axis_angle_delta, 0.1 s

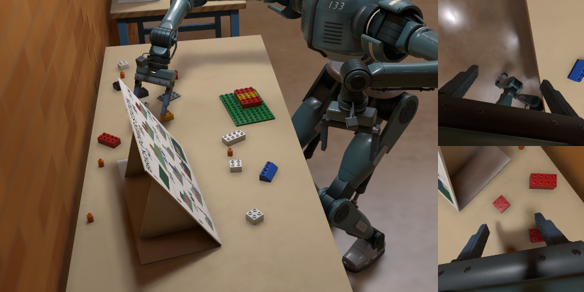R 629 -178 86, 44 21 -87, 59 -80 11, 81. L 371 379 128, 0 1 -100, 51 -86 -1, 110. Base. Camera 1271 1176 977, -45 -69 -58, -82 57 -4

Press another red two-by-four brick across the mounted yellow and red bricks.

right position: 5.4 -1.1 0.0; rotation: 0.65 -0.42 -0.63 7.9
left position: 0.0 0.0 0.0
base: 0.0 0.0 0.0
